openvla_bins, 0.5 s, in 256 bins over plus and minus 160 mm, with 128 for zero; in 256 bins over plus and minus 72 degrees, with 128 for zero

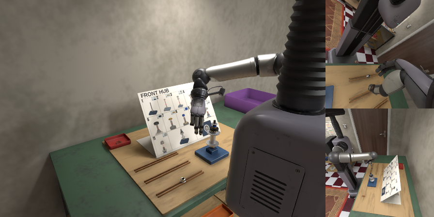R 138 77 770, 1 93 37, -27 36 -89, 33, tips 12 16 104, 20 62 106, 5 62 105, -8 34 56. Base. Camera 549, -1 -93 -37

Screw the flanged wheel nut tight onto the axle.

92 204 111 128 66 103 106 128 128 128 128 128 128 128 128 128 128 128 128 128 128 128
